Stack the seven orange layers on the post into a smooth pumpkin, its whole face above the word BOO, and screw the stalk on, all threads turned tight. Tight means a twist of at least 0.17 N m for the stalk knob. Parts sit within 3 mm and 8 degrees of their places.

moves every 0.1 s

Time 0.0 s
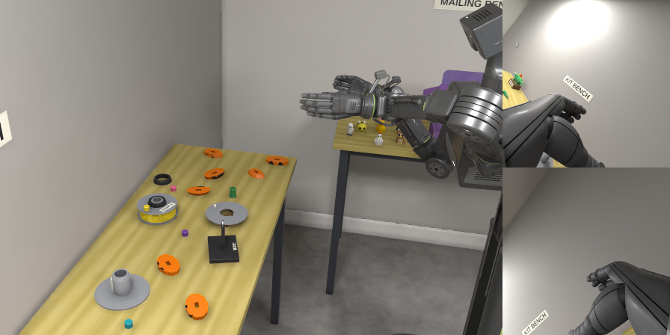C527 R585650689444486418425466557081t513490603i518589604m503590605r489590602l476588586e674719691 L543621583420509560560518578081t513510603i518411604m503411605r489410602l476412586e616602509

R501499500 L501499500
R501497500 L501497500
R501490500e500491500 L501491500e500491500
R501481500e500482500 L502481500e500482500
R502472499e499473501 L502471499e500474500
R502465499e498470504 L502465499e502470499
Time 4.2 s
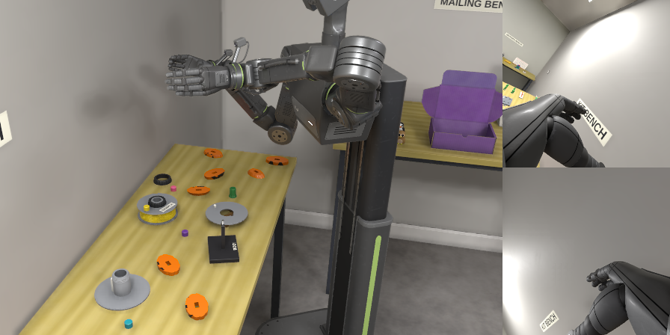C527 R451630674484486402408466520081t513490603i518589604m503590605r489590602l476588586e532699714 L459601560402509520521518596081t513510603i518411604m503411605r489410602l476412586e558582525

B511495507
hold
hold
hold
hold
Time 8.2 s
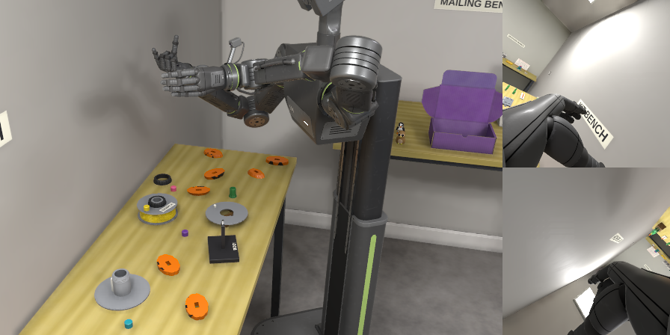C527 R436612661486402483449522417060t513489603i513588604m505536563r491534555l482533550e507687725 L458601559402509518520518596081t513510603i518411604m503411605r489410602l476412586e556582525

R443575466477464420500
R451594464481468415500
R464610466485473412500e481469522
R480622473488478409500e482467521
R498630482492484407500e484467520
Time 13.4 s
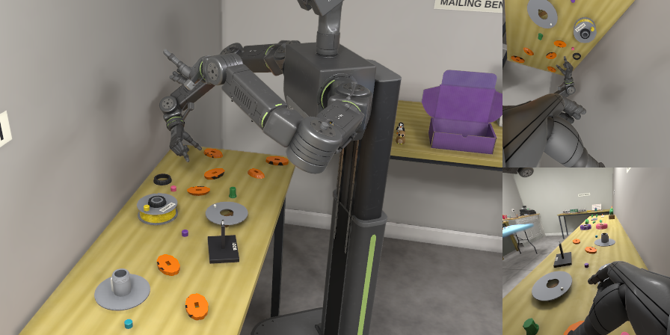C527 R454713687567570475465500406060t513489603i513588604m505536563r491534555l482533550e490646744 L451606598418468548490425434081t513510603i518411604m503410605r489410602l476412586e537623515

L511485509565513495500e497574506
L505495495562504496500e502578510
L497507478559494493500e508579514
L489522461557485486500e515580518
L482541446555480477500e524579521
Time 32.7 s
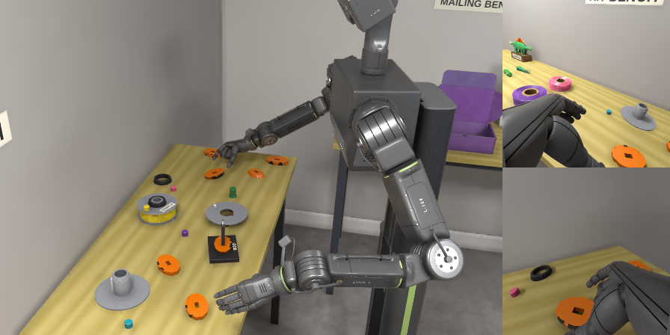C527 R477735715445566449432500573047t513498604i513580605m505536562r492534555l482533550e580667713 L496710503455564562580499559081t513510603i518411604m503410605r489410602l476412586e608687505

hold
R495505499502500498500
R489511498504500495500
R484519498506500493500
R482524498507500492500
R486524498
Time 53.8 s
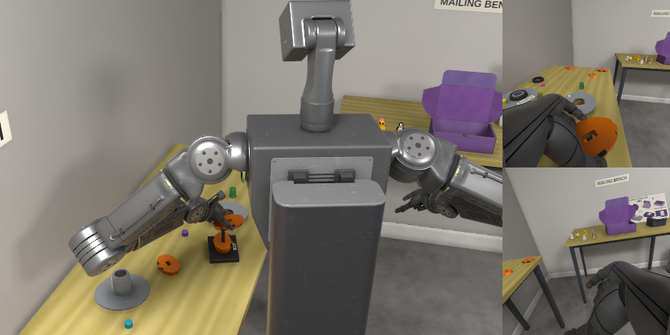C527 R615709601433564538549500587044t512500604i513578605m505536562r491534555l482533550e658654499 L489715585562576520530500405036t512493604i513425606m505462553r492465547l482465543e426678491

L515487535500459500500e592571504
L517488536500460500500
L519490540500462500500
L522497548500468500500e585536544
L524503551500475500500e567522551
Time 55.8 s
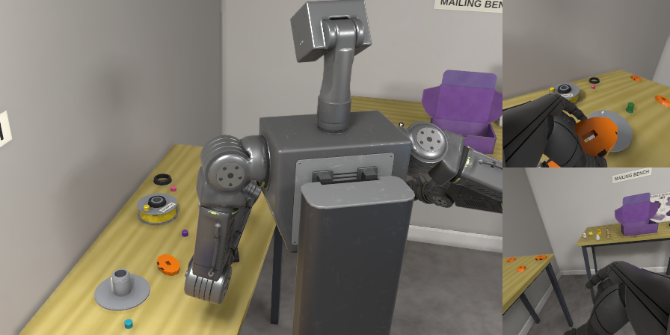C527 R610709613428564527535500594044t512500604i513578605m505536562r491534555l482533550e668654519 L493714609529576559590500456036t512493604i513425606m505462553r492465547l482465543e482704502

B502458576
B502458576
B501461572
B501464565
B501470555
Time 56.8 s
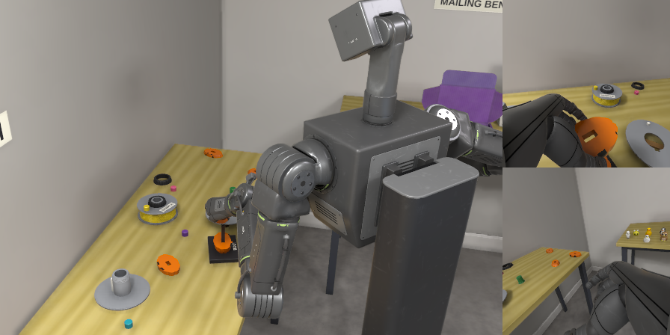C527 R592709638423564501501500600044t512500604i513578605m505536562r491534555l482533550e678654568 L483714594507576565599500489036t512493604i513425606m505462553r492465547l482465543e509704489

hold
hold
hold
L503502500
L504505500500500501500
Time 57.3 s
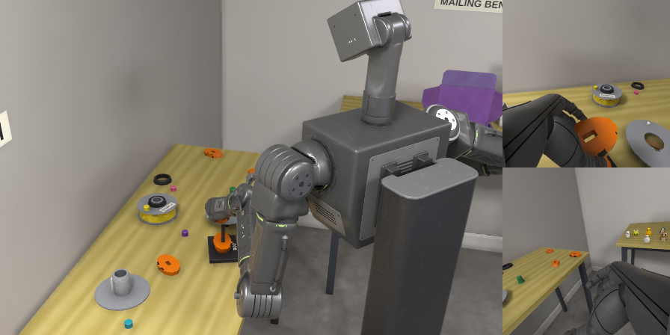C527 R592709637423564501501500600044t512500604i513578605m505536562r491534555l482533550e678654568 L483714594507576565599500489036t512493604i513425606m505462553r492465547l482465543e509704490

L505507500499499501500
L506508500
L505506500
hold
hold
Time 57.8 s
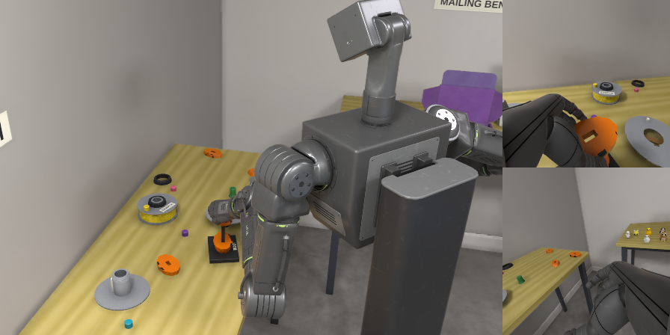C527 R592709637423564501501500600044t512500604i513578605m505536562r491534555l482533550e678654568 L485717594506577564599501490036t512493604i513425606m505462553r492465547l482465543e511704490

hold
hold
hold
hold
L499499498
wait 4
L499505499e495499498
L499510498e491499496
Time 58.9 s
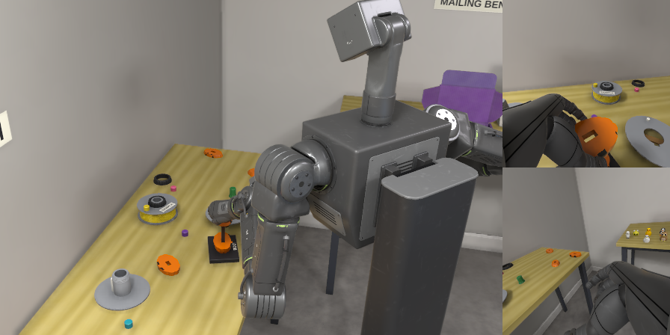C527 R592709637423564501501500600044t512500604i513578605m505536562r491534555l482533550e678654568 L485717594506577564599501490036t512493604i513425606m505462553r492465547l482465543e511704490

L499514498e488498495
L499515498e489499495
L499515498e492499496
L500516498
L500521499
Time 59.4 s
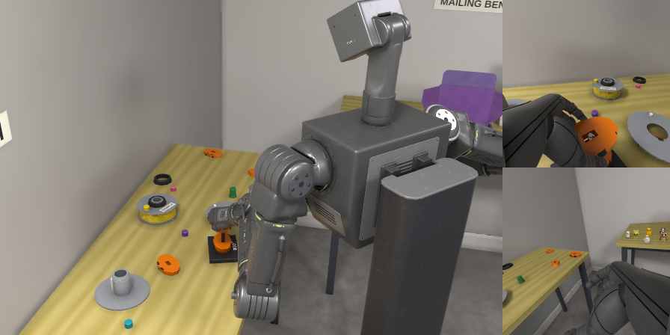C527 R591709637423564501501500600044t512500604i513578605m505536562r491534555l482533550e678654568 L485723594506576564599501490036t512493604i513425606m505462553r492465547l482465543e507703488

L500526499
L499531499e497499497
L499532498e495499497
L499527498e492498498
L500519498e492499499
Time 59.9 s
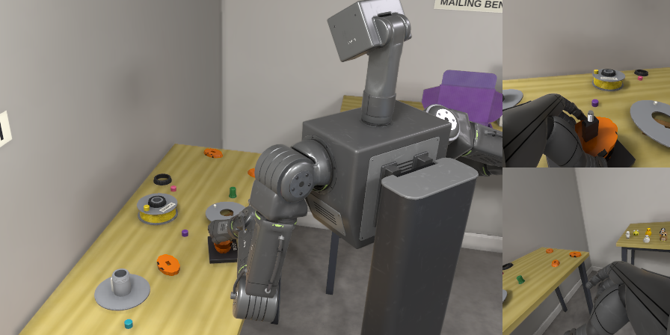C527 R592709637423564501501500600044t512500604i513578605m505536562r491534555l482533550e678654568 L484734594506576564599501490036t512493604i513425606m505462553r492465547l482465543e507703487

L500511498
hold
hold
hold
hold
L499500499502500500500t499496500i500504500
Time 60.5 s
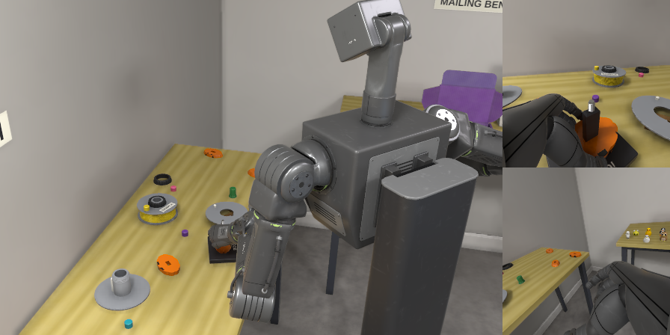C527 R592709637423564501501500600044t512500604i513578605m505536562r491534555l482533550e678654568 L485737594506576564599501490036t513493604i513425606m505462553r492465547l482465543e505703487

L499500499503500500500t499500500i500501500
L500500499504500500500t500501500i500499500
L500499497504500499500t500502500i500498500
L499492492t500502500i500498500
L497485484502502499500t500503500i500497500
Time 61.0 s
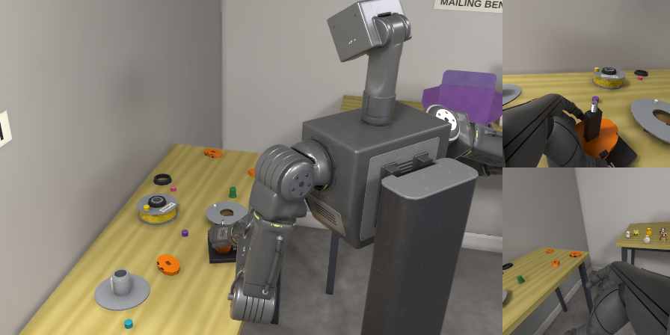C527 R592709637423564501501500600044t512500604i513578605m505536562r491534555l482533550e678654568 L485736593506574567599501490040t512495604i513423606m505462553r492465547l482465543e506703486

L491480475502511500500t500509500i500493500m500501504r500501502l500500502
L485480468502521500500i500495500m500500505r500501505l500501503
L480486467502530500500i500498500m500500505l500502505e429465454
L478493470502536499500i500501500m500500505e418452460
L477499473502539499500m500501504r500500502l500500502e413441471
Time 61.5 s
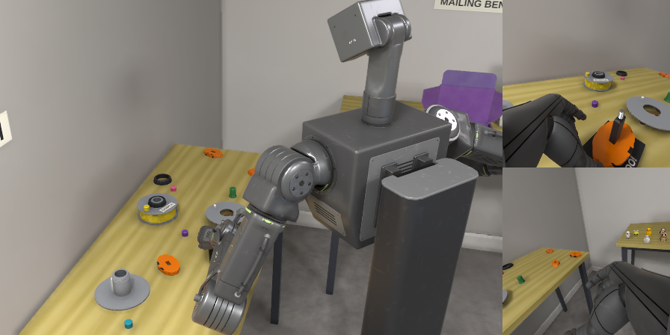C527 R591709637423564501501500600044t512500604i513578605m505536562r491534555l482533550e678654568 L480730582527572564591502459050t512504604i513420606m505463559r492466552l482467548e488695471

L476501475502540498500i500498499m500501504r500500503l501500503
L476501477501539498500
L477501477501537498500l500500501
L477501479501533498500l500500501
L477500480501528498500
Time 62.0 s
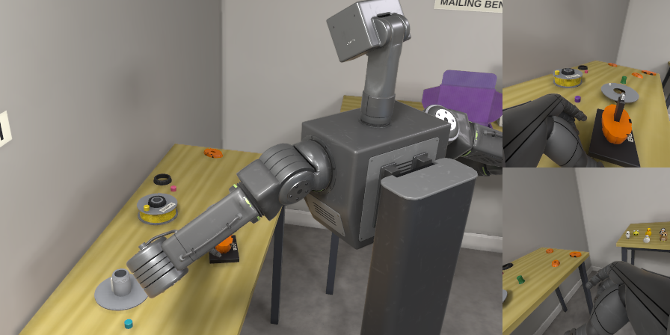C527 R591709637423564501501500600044t512500604i513578605m505536562r491534555l482533550e678654568 L475731574557570543560501420049t512504604i513421607m505464562r492466555l482467550e459669470

L476500481501524499500
L476500481500523499500e471447539
L477501479500528500500
L477502478499534499500
L477503476498539499500
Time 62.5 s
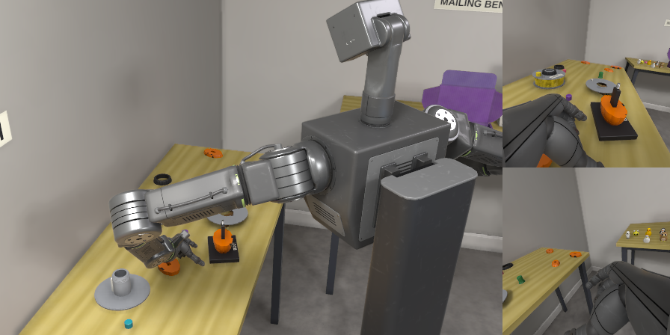C527 R591709637423564501501500600044t512500604i513578605m505536562r491534555l482533550e678654568 L467732566569569522528502404049t512504604i513421607m505464562r492466555l482467550e447649484

L477503476498541499500
L478503477498541499500
L481502479498538499500e507511538
L485502482498531499500e508514533
L489501486498523500500
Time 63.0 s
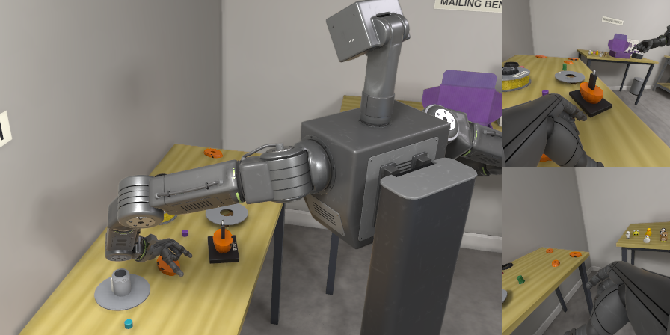C527 R591709637423564501501500600044t512500604i513578605m505536562r491534555l482533550e678654568 L459733557572567485480501402049t512504604i513421607m505464562r492466555l482467550e447650499

L494501492499514500500
L497500496
hold
hold
hold
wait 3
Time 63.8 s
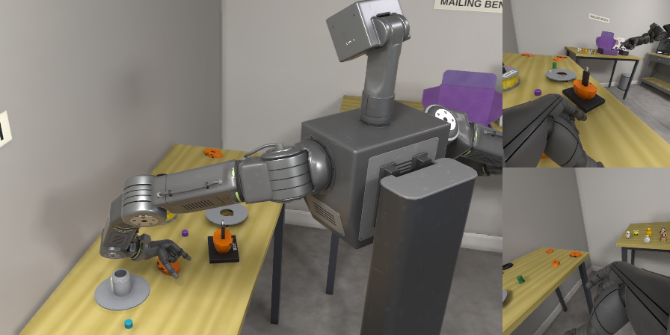C527 R591709637423564501501500600044t512500604i513578605m505536562r491534555l482533550e678654568 L458733555571567478471500404049t512504604i513421607m505464562r492466555l482467550e448651503

L502499500
hold
hold
hold
L500500499
B501505495
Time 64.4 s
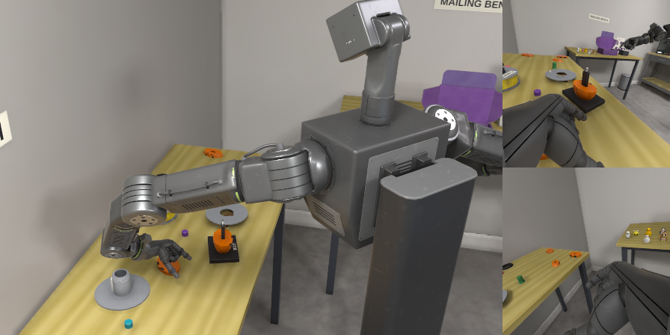C527 R591709637423564501501500600044t512500604i513578605m505536562r491534555l482533550e678654568 L458733556571567478471500404049t512504604i513421607m505464562r492466555l482467550e448651503

B503518483
B506533468
B508546455
B510554447
B511558444
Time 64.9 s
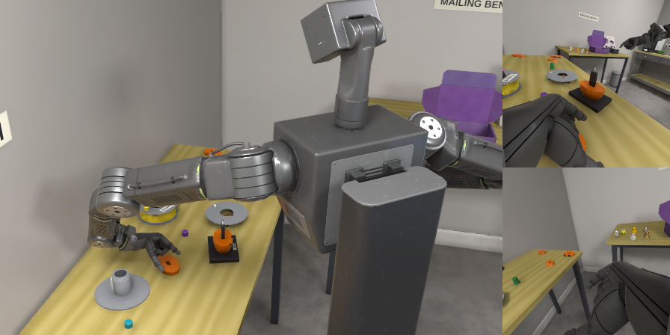C527 R590709626424564511515500599044t512500604i513578605m505536562r491534555l482533550e668654549 L447733563567567469458500409049t512504604i513421607m505464562r492466555l482467550e432652512

B511555447
B509547455
B506534467
B503518482
hold
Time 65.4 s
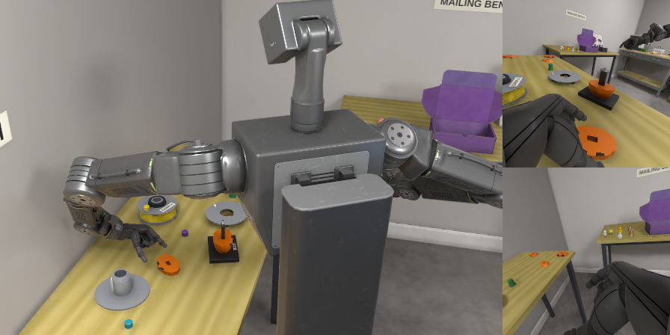C527 R587709616426565521527500596044t512500604i513578605m505536562r491534555l482533550e653654527 L437734572563567461447500415049t512504604i513421607m505464562r492466555l482467550e414651524

hold
R503500499
hold
hold
hold
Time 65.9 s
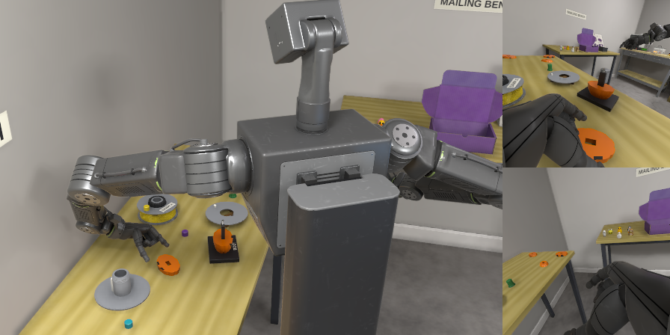C527 R588709617426564520527500596044t512500604i513578605m505536562r491534555l482533550e653654528 L438733572563567461447500415049t512504604i513421607m505464562r492466555l482467550e415652524

hold
hold
L502500499
L507505501502500503500
L513513504504501505500
